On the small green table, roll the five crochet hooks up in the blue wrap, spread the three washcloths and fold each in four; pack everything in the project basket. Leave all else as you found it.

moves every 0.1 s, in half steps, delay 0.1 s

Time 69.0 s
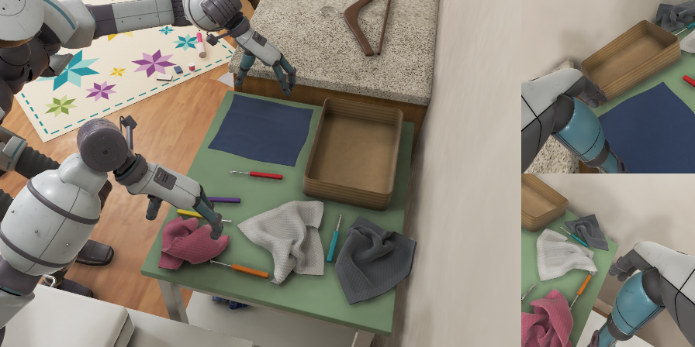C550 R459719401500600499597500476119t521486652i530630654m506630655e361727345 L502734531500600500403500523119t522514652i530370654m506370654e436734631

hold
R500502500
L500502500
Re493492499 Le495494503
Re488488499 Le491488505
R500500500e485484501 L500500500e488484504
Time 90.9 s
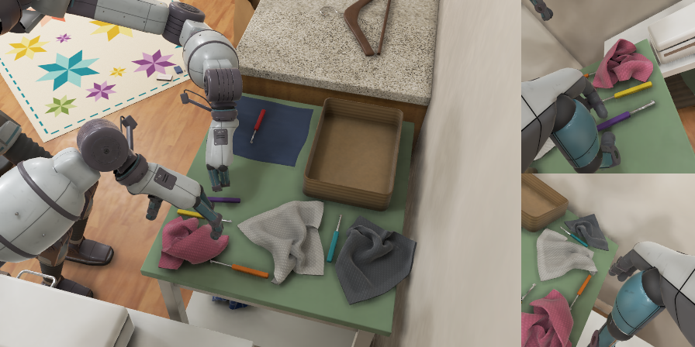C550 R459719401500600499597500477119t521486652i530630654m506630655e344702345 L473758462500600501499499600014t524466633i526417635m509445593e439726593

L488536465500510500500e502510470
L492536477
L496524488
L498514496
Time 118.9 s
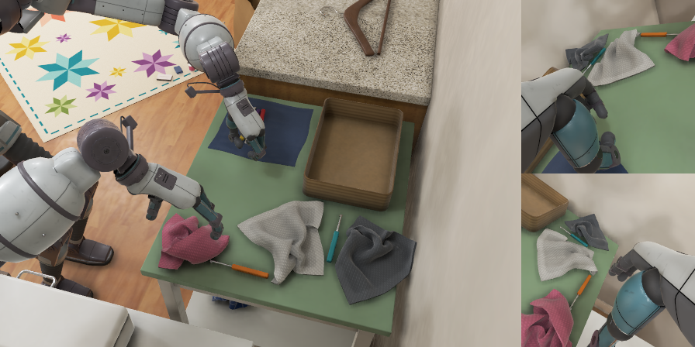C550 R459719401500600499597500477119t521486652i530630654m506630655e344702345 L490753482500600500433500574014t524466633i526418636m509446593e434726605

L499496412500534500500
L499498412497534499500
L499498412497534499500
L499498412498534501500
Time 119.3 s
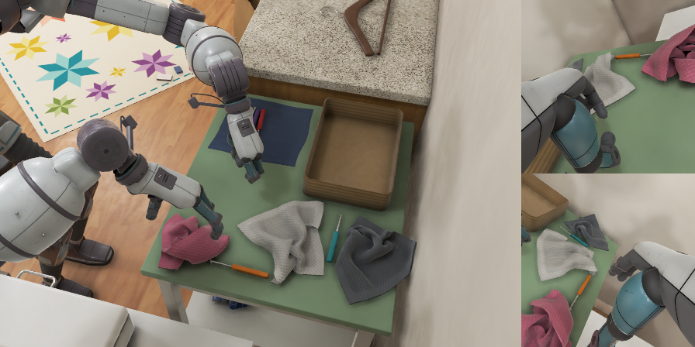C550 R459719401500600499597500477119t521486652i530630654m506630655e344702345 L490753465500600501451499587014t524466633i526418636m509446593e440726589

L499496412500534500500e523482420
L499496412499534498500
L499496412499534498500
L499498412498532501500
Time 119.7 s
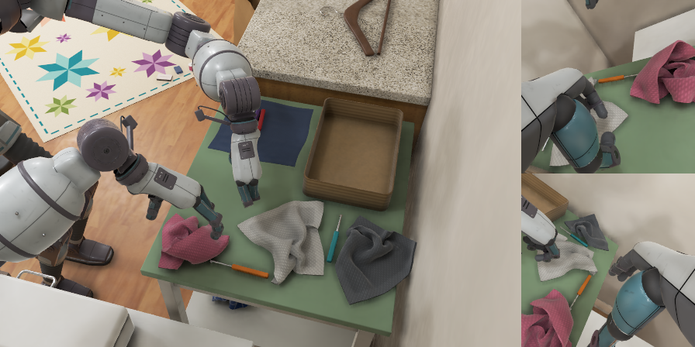C550 R459719401500600499597500477119t521486652i530630654m506630655e344701345 L490752446500600501475499597014t524466633i526418636m509446593e445723572

L499496412498532501500
L499498412499534498500
L500498414499534498500
L499498417499534498500
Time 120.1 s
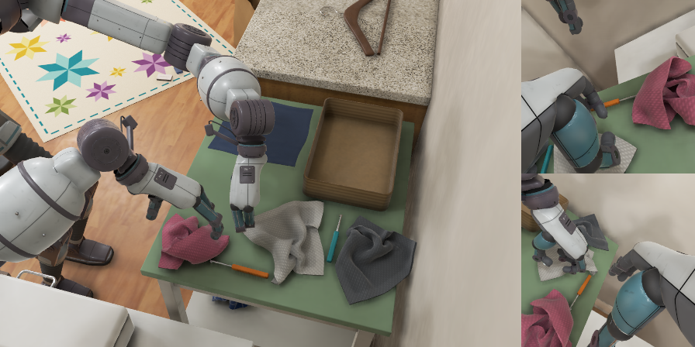C550 R459719401500600499597500477119t521486652i530630654m506630655e344701345 L490752425500600500503500600014t524466633i526418636m509446593e447719551

L498500424500532500500
L497512434499524498500
L497530447499516498500e488486431
L498550462499508498500e487500455
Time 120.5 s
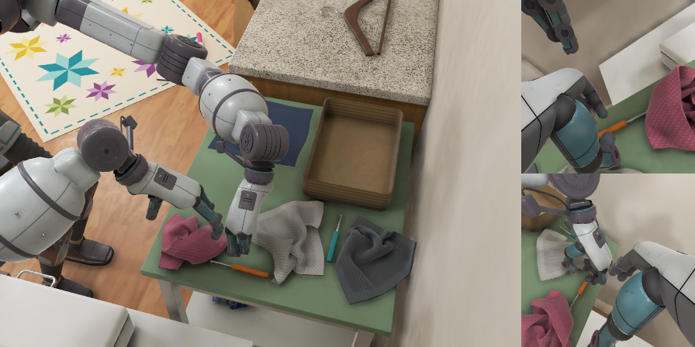C550 R459719401500600499597500477119t521486652i530630654m506630655e344701345 L489752411499600500524500597014t524466633i526418636m509446593e445714529

L498556479e493504479
L497550490e499504494
L500528496e502498499
L499514498
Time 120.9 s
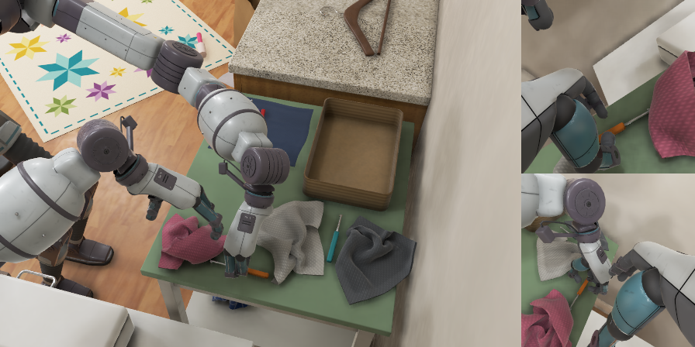C550 R459719401500600499597500477119t521486652i530630654m506630655e344701345 L489763403500600500529500596014t524466633i526418636m509446593e444713523

L499504498500500500500
hold
hold
hold
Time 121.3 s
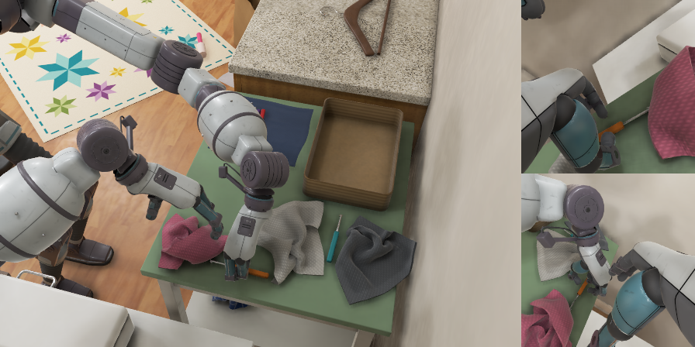C550 R459719401500600499597500477119t521486652i530630654m506630655e344701345 L489765403500600500529500596014t524466633i526418636m509446593e443713523

L499504503
L498508501
L500512500
L500510500e504494503
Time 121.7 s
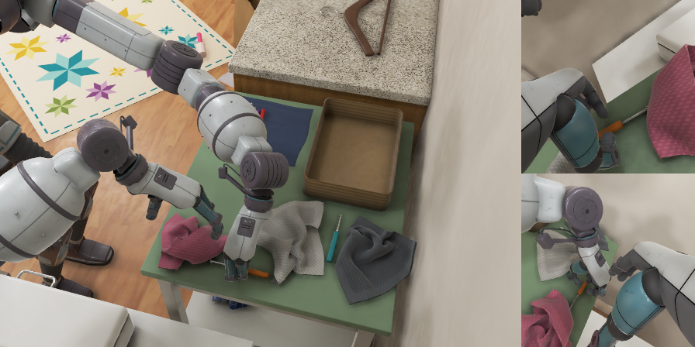C550 R459719401500600499597500477119t521486652i530630654m506630655e344701345 L488766403500600500529500596014t524466633i526418636m509446593e443714523

L500510500e507490505
L500510500e505490504
L498512501
L500508500
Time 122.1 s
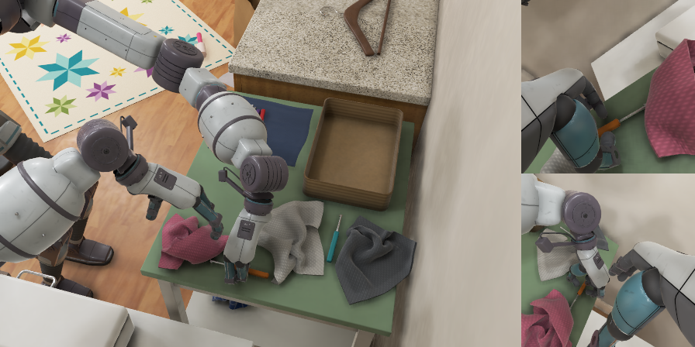C550 R459719401500600499597500477119t521486652i530630654m506630655e344702345 L488768403500600500529500596014t524466633i526418636m509446593e444712523

L498512501
L500510500
L500510500
L498510501
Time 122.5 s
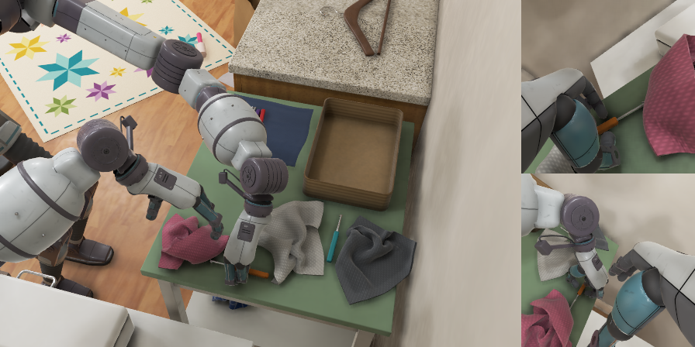C550 R459719401500600499597500477119t521486652i530630654m506630655e344701345 L488770403500600500529500596014t524466633i526418636m509446593e444713523

L498512501
L500500500
hold
Li500499500
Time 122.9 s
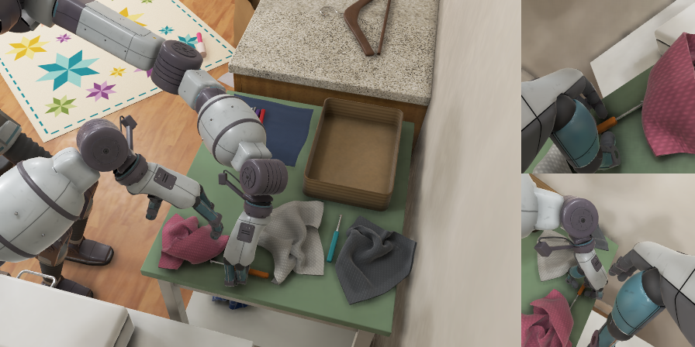C550 R459719401500600499597500477119t521486652i530630654m506630655e344701345 L488771403500600500529500596014t524466633i526418635m509446593e443714523

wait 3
Lt500498500i500502500
Lt500495500i500505500
hold
Li501505500
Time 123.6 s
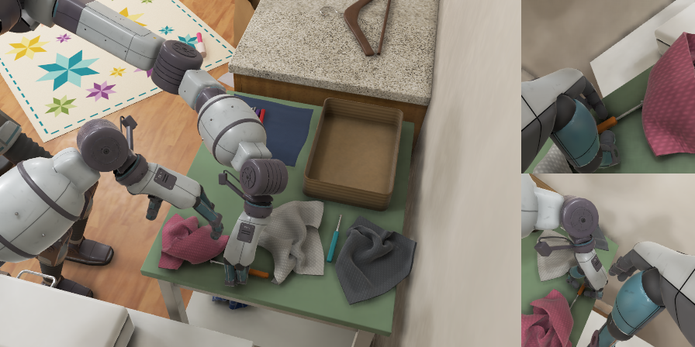C550 R459719401500600499597500477119t521486652i530630654m506630655e344701345 L488771403500600500529500596010t524463633i526420635m509446593e443714523

Li501505500
Lt500499500i501505500
Lt500498500i500505500
Lt500497500i500505500
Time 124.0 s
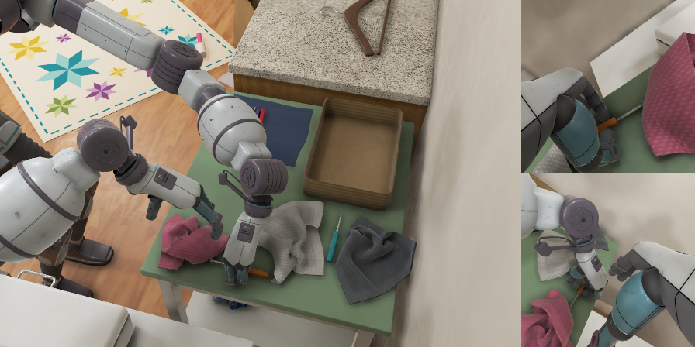C550 R459719401500600499597500477119t521486652i530630654m506630655e344701345 L488771403500600500529500596004t524461633i527426635m509446593e443714523

Lt500496500i500505500
Lt500500499i500501500
L501502502t500498499i500502499m500500498
Lt501497498i501502498m500501496
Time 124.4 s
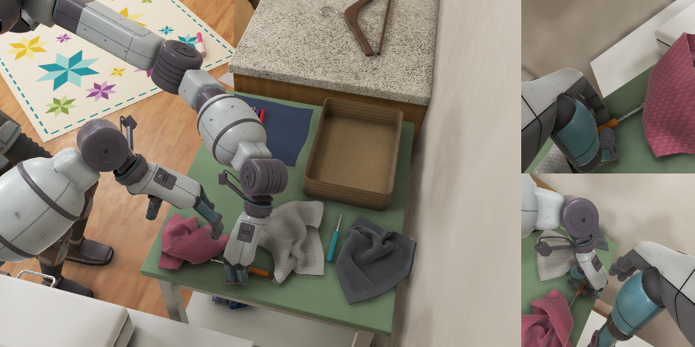C550 R459719401500600499597500477119t521486652i530630654m506630655e344701345 L488771403500600500529500596002t524460633i527429636m509446593e443713523

L500504500t501495498i501504498
Lm500500496
Lt500496499m500500496
Lm500500496
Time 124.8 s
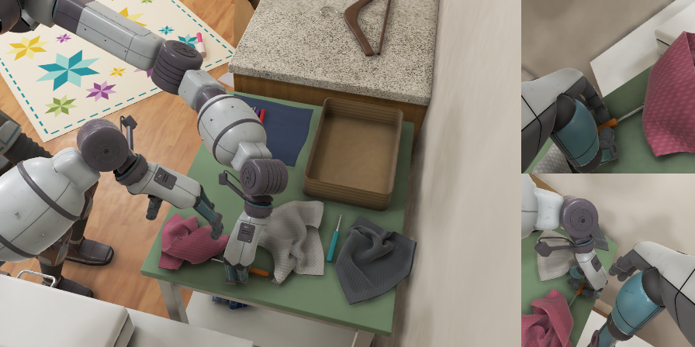C550 R459719401500600499597500477119t521486652i530630654m506630655e344701345 L488771403500600500529500596000t524459633i527430635m509446588e443714523

Lm500500496
hold
Lm500499497
hold
hold
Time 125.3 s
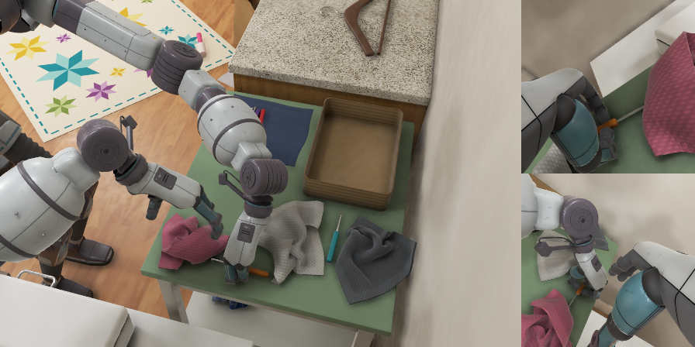C550 R459719401500600499597500477119t521486652i530630654m506630655e344701345 L488771403500600500529500596001t524459633i527430635m509446582e443714523

L504496500
L508492498e505482497
L512486496e508474494
L512484496500502500500e506472494
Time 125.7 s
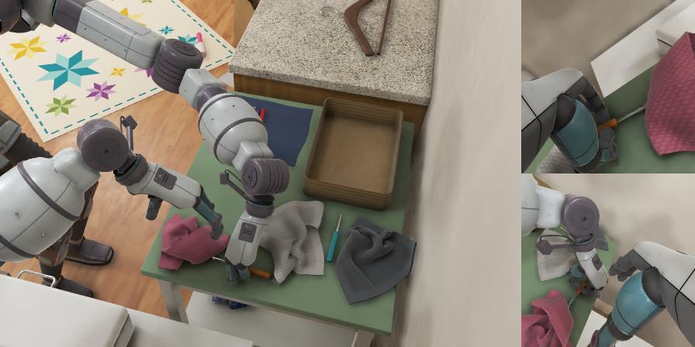C550 R459719401500600499597500477119t521486652i530630654m506630655e344701345 L489770403500600500529500596001t524459633i527430635m509445581e444712523

L510484497e506478494
L511486499e506480494
L512486498e504478495
L512484496e503476494
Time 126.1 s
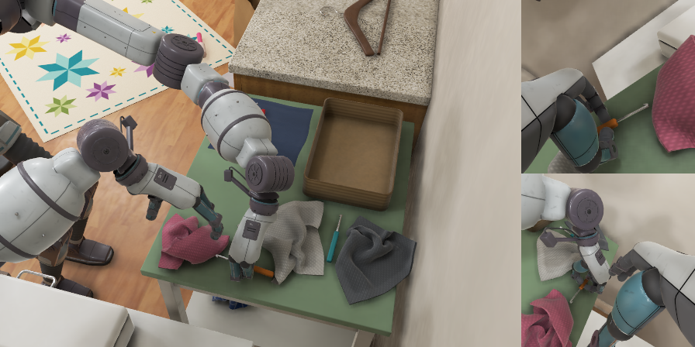C550 R459719401500600499597500477119t521486652i530630654m506630655e344702345 L492767402500600500530500595001t524459633i527430635m509445581e445707521

L510486497e503478494
L511486499e503478494
L511486499e503480494
L511486499e503480494
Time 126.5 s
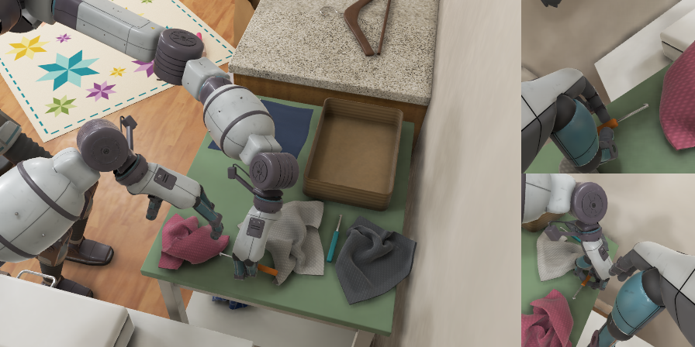C550 R459719401500600499597500477119t521486652i530630654m506630655e344701345 L494764402500600500530500595001t524459633i527430635m509445581e446702520

L506492499e502488495
hold
hold
hold
L500492504500498500500
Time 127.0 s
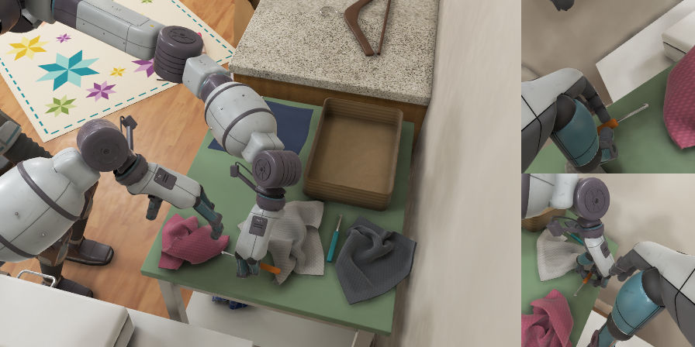C550 R459719401500600499597500477119t521486652i530630654m506630655e344701345 L495762402500600500530500595001t524459633i527430635m509445581e446700519

L501482511500496500500
L502464521500492500500
L504454534500490500500
L504456546498486501500
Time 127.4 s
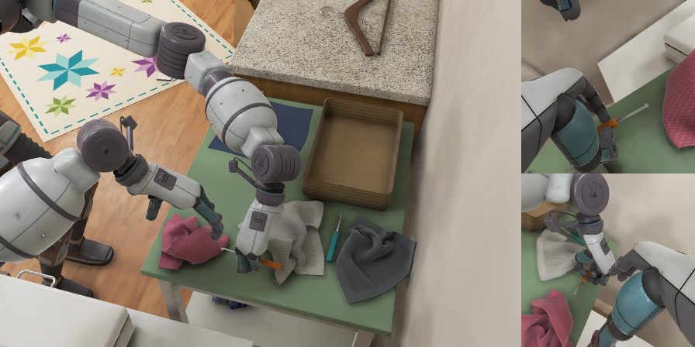C550 R459719401500600499597500477119t521486652i530630654m506630655e344701345 L495759404500600500527500596001t524459633i527430635m509445581e448699523

L504468554498482501500e525486584
L503486564500476500500e522488597
L500496572501470502500e516494607
L499502580499468503500e512496612
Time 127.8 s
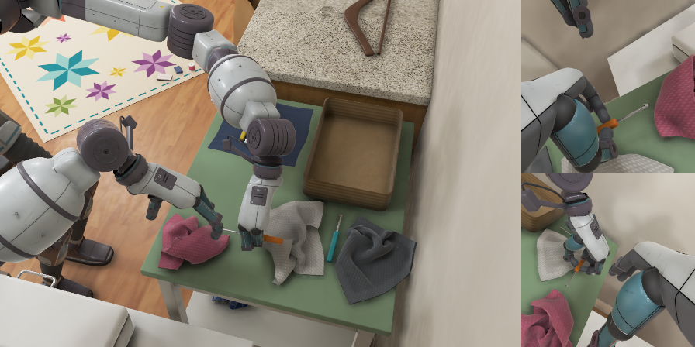C550 R459719401500600499597500477119t521486652i530630654m506630655e344701345 L496751415501600500514500599001t524459633i527430635m509445581e453695541

L501502583498466501500t502497499m500499499
L500502586498466501500
L500504586499468503500
L500504586501468502500e495486593
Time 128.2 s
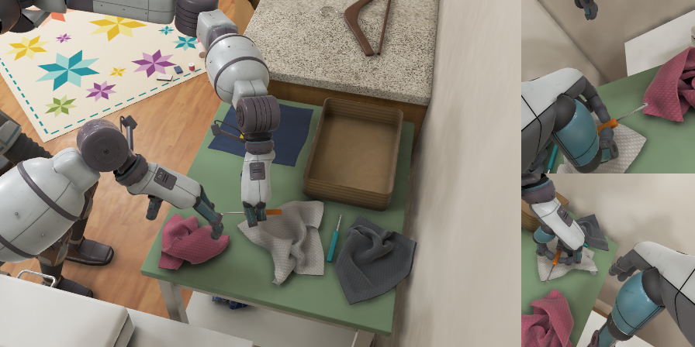C550 R459719401500600499597500477119t521486652i530630654m506630655e343701345 L496752432501600499489501599001t525459633i527430635m509444581e455694564

L499504584501468502500
L499502584501468502500
L500504586501466502500
L502504585501466502500e481492580
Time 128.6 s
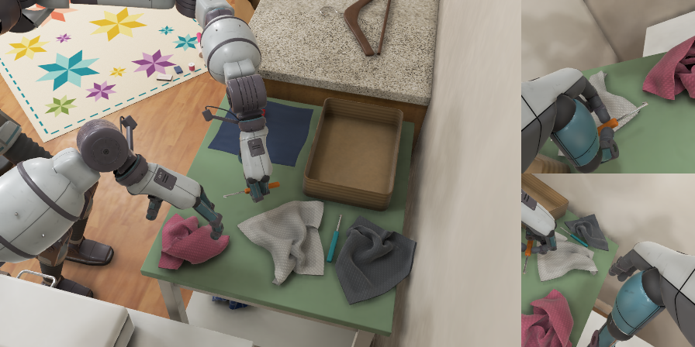C550 R459719401500600499597500477119t521486652i530630654m506630655e344701345 L496753450500600499465501594001t525459633i527430635m509444581e453692584

L502504585501468502500e480490577
L499502584502468499500
L499504584502466499500
L499502584501466502500
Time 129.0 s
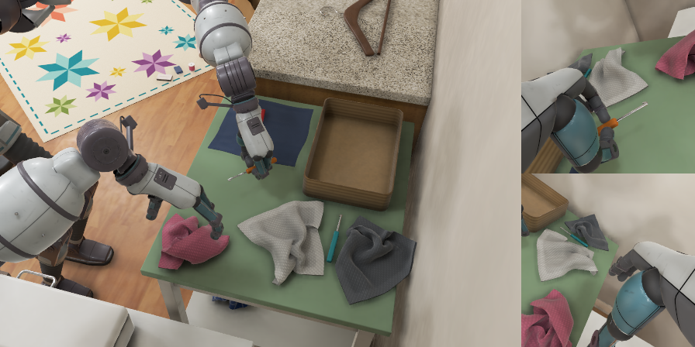C550 R459719401500600499597500477119t521486652i530630654m506630655e344701345 L496753469500600499443501582001t525459633i527430635m509444581e449691601

L502502585501466502500e472500562
L500504586503468501500e471496561
L499504584502468499500e470496559
L499504584502468499500e467500558
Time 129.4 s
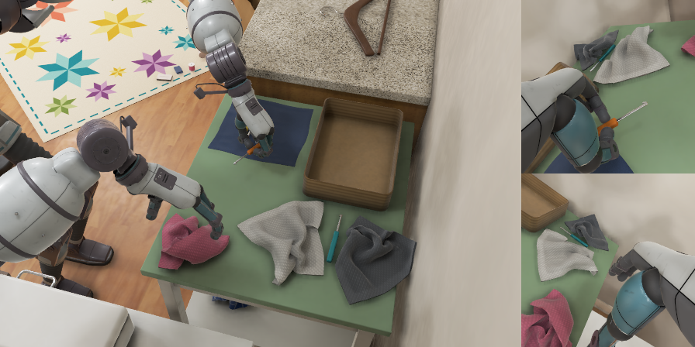C550 R459719401500600499597500477119t521486652i530630654m506630655e343701345 L496754487500600499424500565001t525459633i527430635m509444581e442692615

L499504584503466501500e469496553
L501502583501466502500e468496551
L501504583501468502500e467496549
L501504583503468501500e466498547
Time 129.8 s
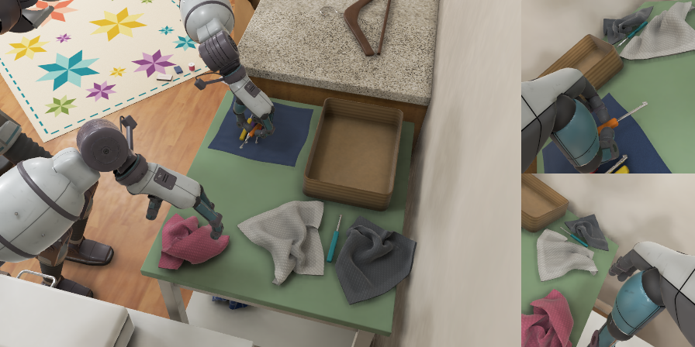C550 R459719401500600499597500477119t521486652i530630654m506630655e344701345 L496754503500600499412500547001t525459633i527430635m509444581e435691627

L502504580502468499500e468496542
L500514568502472499500e474498532
L500526552503478501500
L500542530501488502500
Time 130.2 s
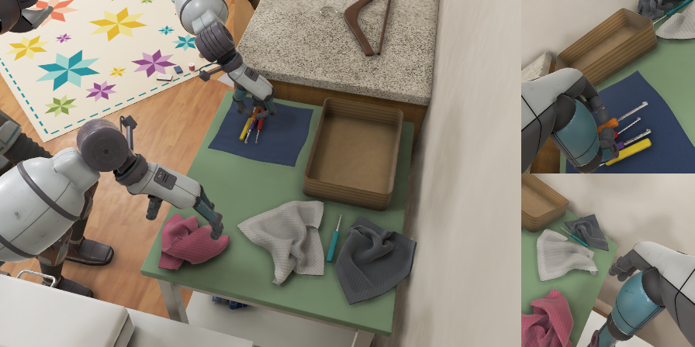C550 R459719401500600499597500477119t521486652i530630654m506630655e344701345 L496756522500600499403500523001t525459633i527430635m509444581e428691637

L500556513
L499548503
L500530500502500499500
L500512500
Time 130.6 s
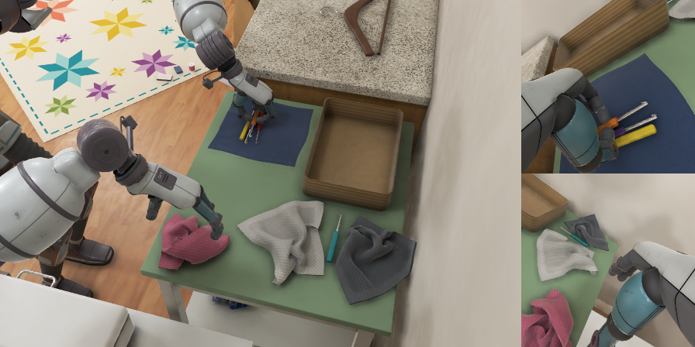C550 R459719401500600499597500477119t521486652i530630654m506630655e344701345 L496766526499600499402499518001t525459633i527430635m509444581e426695638

hold
L500502500
hold
hold
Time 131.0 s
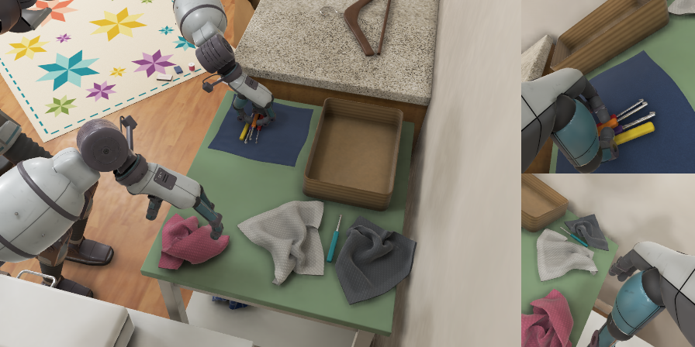C550 R459719401500600499597500477119t521486652i530630654m506630655e344701345 L496767526500600500402500518001t525459633i527430635m509444581e426696637

hold
Li500503499
Lt500499500i500501500
Lt500501500i500499500
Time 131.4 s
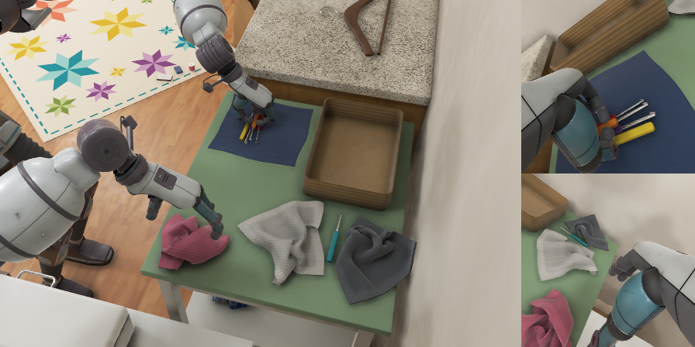C550 R459719401500600499597500477119t521486652i530630654m506630655e344701345 L496768526500600500402500518001t525459633i527430635m509444581e426696637

hold
Lt500501500
Lt500501500i500499500
Lt500503500i500497500
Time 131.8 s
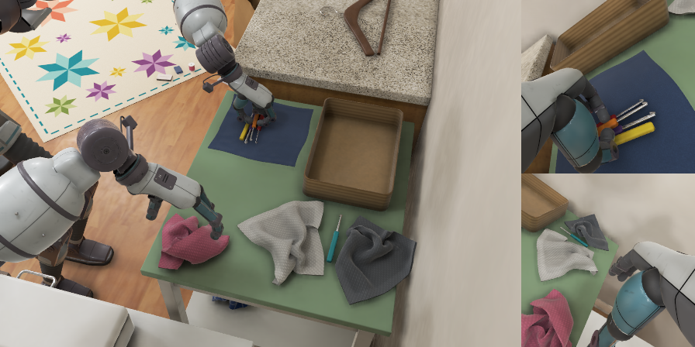C550 R459719401500600499597500477119t521486652i530630654m506630655e344701345 L496768526500600500402500518003t525460633i527428636m509444581e426696637

Lt501504500i500496500
Lt500502500i499495500m500501503
Lt499500500m500501507
Lt499498500m500500507
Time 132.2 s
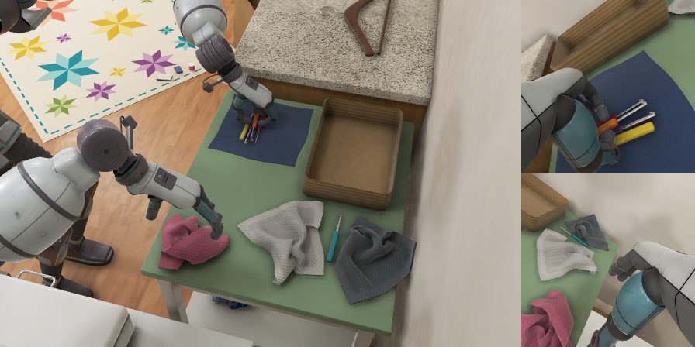C550 R459719401500600499597500477119t521486652i530630654m506630655e344701345 L496767526500600500402500518009t525463633i527424636m509445581e426696637

Lm500500507
Lm500500505
Lm500500504
hold
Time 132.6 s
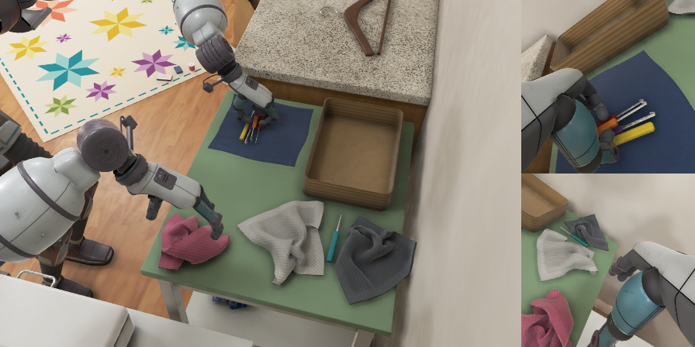C550 R459719401500600499597500477119t521486652i530630654m506630655e344701345 L496767526500600500402500518008t524462633i526422636m509445590e426696637

L500498500
L500492500
L500480500
L499462498e504478503
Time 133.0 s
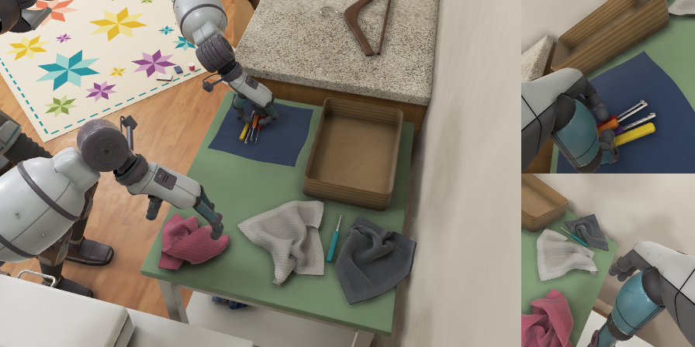C550 R459719401500600499597500477119t521486652i530630654m506630655e344701345 L496766526500600500402500518007t524462633i526422636m509445592e426695637

L502444495t500501500i500499500
L506440474t500503500i500497500
L510448447500502500500
L518466427500504500500
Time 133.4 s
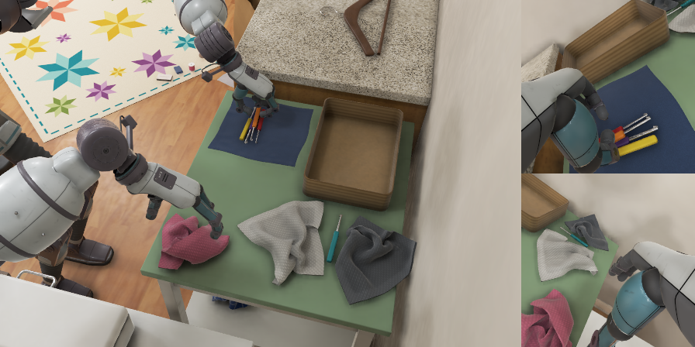C550 R459719401500600499597500477119t521486652i530630654m506630655e344701345 L497755523500600500402500518010t524463633i526420636m509445592e428691637

L521482416500504500500e548502433
L521488412500504500500e551498425
L519488413500504500500
L518490415502504499500
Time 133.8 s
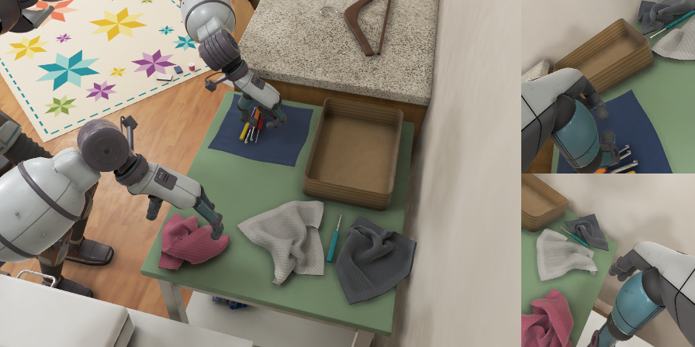C550 R459719401500600499597500477119t521486652i530630654m506630655e344701345 L501751507500600500402500521012t524464633i526419636m509445592e438691623

L520488414501504497500
L521488412499506498500e535500425
L519490413e532496424
L520490414499504498500e529496423
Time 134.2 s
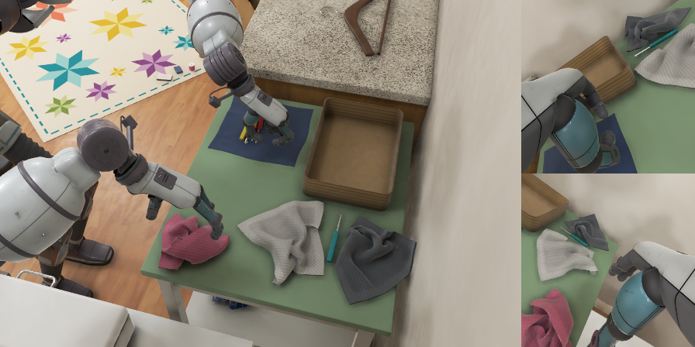C550 R459719401500600499597500477119t521486652i530630654m506630655e344701345 L506749487500600500403500524012t524464633i526419636m509445592e446692607

L520490414499504498500e527500422
L520488414499504498500e524496422
L520488414500504500500
L523490415500504500500
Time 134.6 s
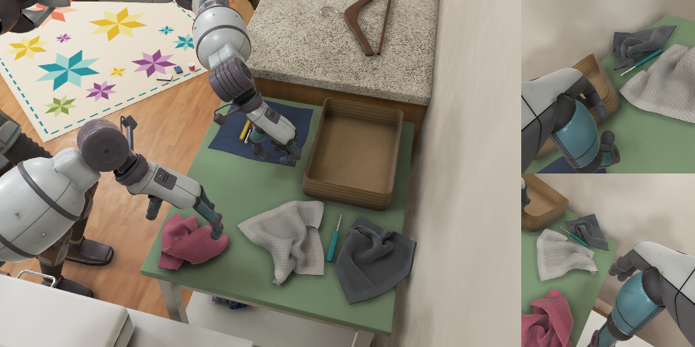C550 R459719401500600499597500477119t521486652i530630654m506630655e344702345 L510746468500600500404500527012t524464633i526419636m509445592e452691590

L530494416499504498500
L543496423
L551498430499502498500e509494418
L558500435e505490420
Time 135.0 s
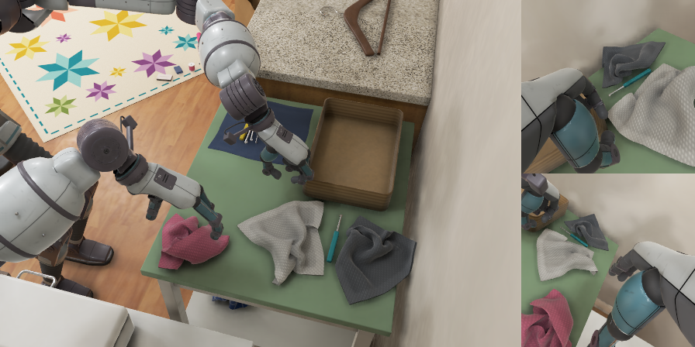C550 R459719401500600499597500477119t521486652i530630654m506630655e344701345 L517745451499600500404499529012t524464633i526419636m509445592e455691571

L565502438e501494418
L567504439e496500416
L568506441e493498411
L568506441e489496406
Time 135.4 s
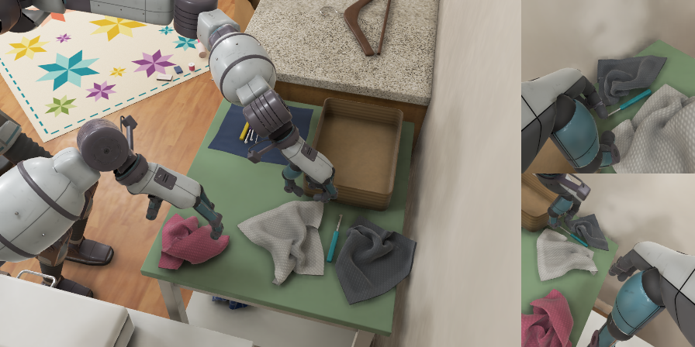C550 R459719401500600499597500477119t521486652i530630654m506630655e344701345 L531746438499600500405499530012t524464633i526419636m509445592e456690553

L567508442e483496400
L557528449e479504405
L546550462
L530566480
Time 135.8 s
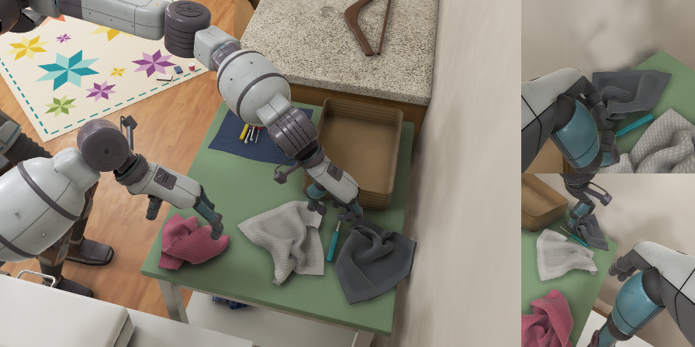C550 R459719401500600499597500477119t521486652i530630654m506630655e344701345 L542749427498600500405498530012t524464633i526419636m509445592e452689530

L514566492
L505552502
L502532504
L501516502
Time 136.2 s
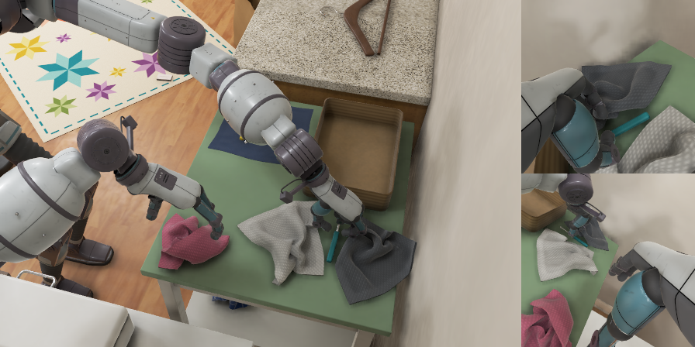C550 R459719401500600499597500477119t521486652i530630654m506630655e344701345 L546761424499600500405499530012t524464633i526419636m509445592e449695521

hold
hold
hold
L500500500
L500504500
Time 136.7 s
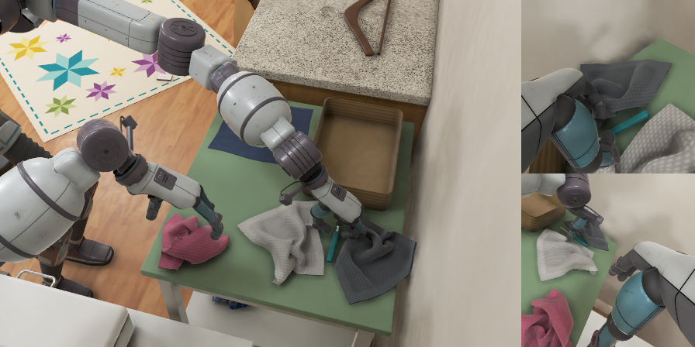C550 R459719401500600499597500477119t521486652i530630654m506630655e344701345 L546763425500600500405500530012t524464633i526419636m509445592e448696522

L498508501
L497510499
L497510499
L496512500
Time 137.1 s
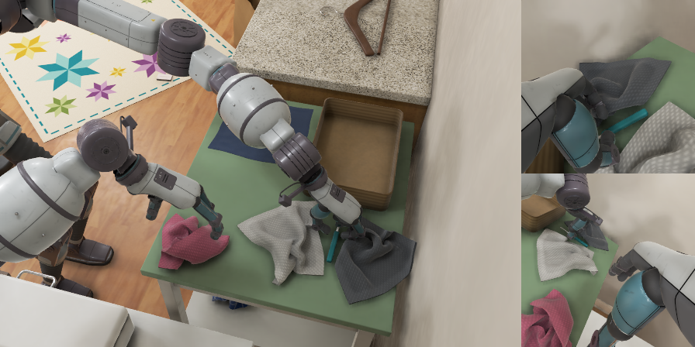C550 R459719401500600499597500477119t521486652i530630654m506630655e344701345 L546765424500600500405500530012t524464633i526419636m509445592e448697522

L496512502
L498512501
L500510500
L500510500
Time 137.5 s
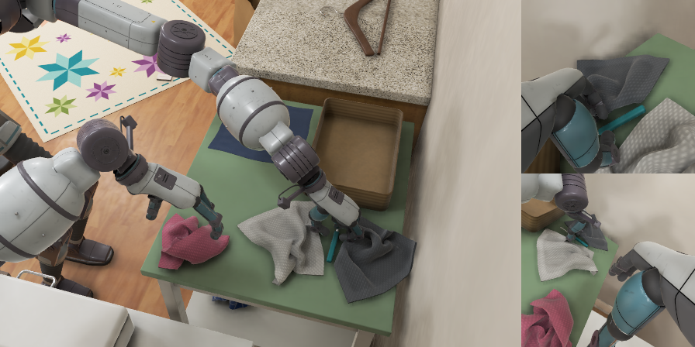C550 R459719401500600499597500477119t521486652i530630654m506630655e344701345 L545767425500600500405500530012t524464633i526419636m509445592e448698522

L500512500i499500499
L500512500
L500512500
L500498500
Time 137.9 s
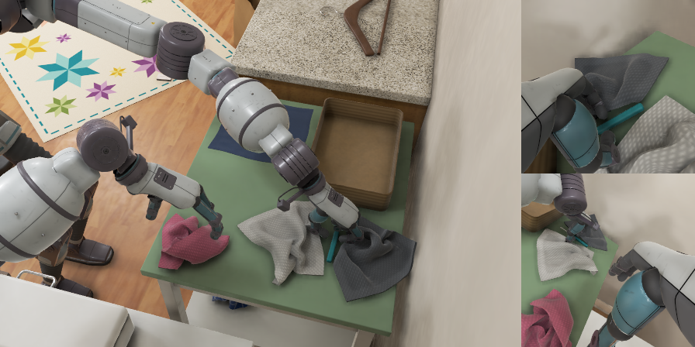C550 R459719401500600499597500477119t521486652i530630654m506630655e344701345 L545769425500600500405500530012t524465633i526419635m509445592e448699521

hold
hold
Li500500501
hold
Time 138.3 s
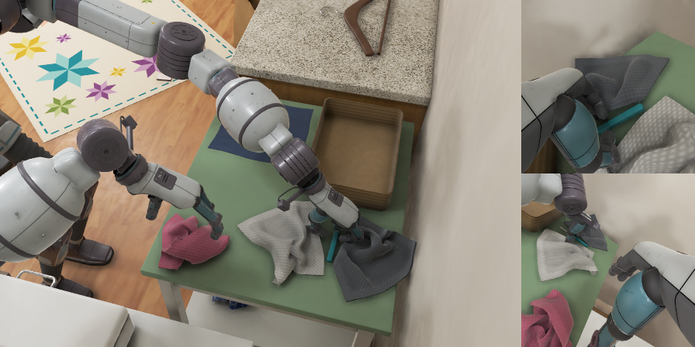C550 R459719401500600499597500477119t521486652i530630654m506630655e344701345 L545769425500600500405500530012t524465633i526419635m509445592e448699522

hold
L501504502500500500500
L501506502
L500508500
L500508500i499500500
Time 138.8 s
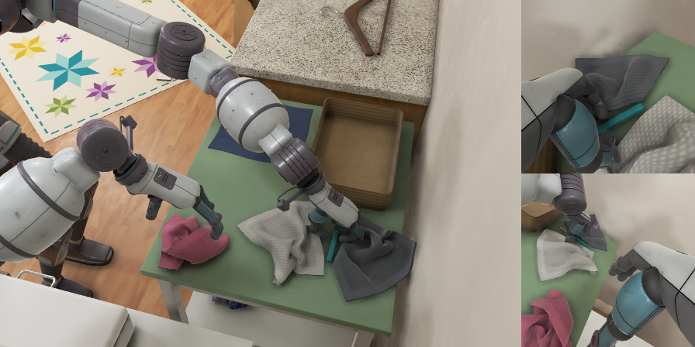C550 R459719401500600499597500477119t521486652i530630654m506630655e344701345 L545769425501600500405501530012t524465633i526419635m509445592e448699522

L498510501
L499512503
L501514502
L500514500
